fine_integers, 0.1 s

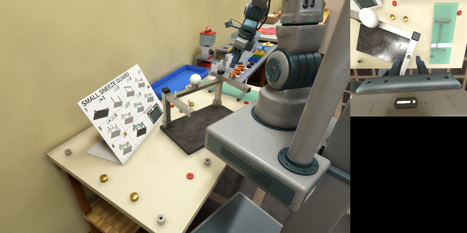R 380 -177 280, 23 7 -97, 36 -93 2, 39. Base. Camera -186 611 630, 65 -51 -56, -63 -78 -2
38039,-17661,28036,-30375,-5676,-3767,3929,0,0,0

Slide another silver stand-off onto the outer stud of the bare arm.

38043,-17659,28530,-30363,-5678,-3749,3929,-1,1,0
